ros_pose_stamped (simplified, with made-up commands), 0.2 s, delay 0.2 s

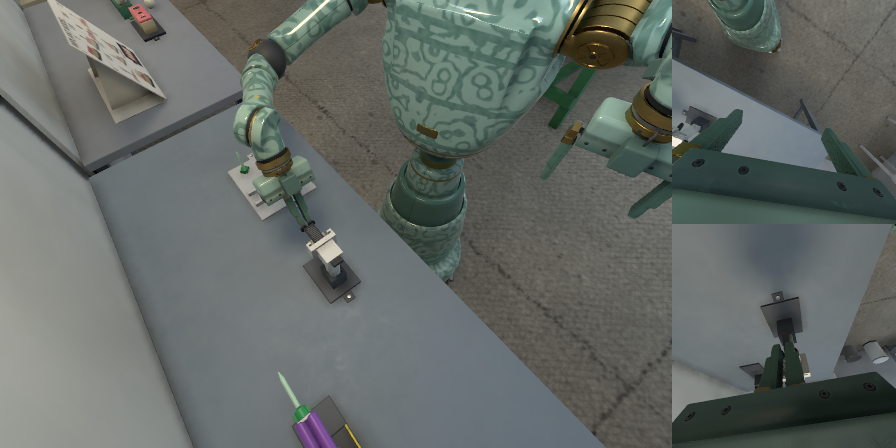R 548 -78 151, 15 47 -87, -96 29 -1, 6. L 338 334 338, 0 0 -100, 0 100 0, 110. Base. Camera 773 239 736, -37 -36 -85, -61 79 -7
right_pose: {position: {x: 0.5481, y: -0.0784, z: 0.1509}, orientation: {x: -0.578, y: 0.774, z: 0.151, w: 0.207}}
right_gripper: {position: 0.0056}
left_pose: {position: {x: 0.3376, y: 0.3340, z: 0.3380}, orientation: {x: 0.001, y: -1.000, z: 0.000, w: 0.000}}
left_gripper: {position: 0.1100}
base: {forward: 0.0000, left: 0.0000, turn_left: 0.000}

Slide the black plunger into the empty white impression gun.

right_pose: {position: {x: 0.5582, y: -0.0451, z: 0.1515}, orientation: {x: -0.579, y: 0.774, z: 0.151, w: 0.207}}
right_gripper: {position: 0.0078}
left_pose: {position: {x: 0.3375, y: 0.3341, z: 0.3380}, orientation: {x: 0.001, y: -1.000, z: 0.000, w: 0.000}}
base: {forward: 0.0000, left: 0.0002, turn_left: 0.000}
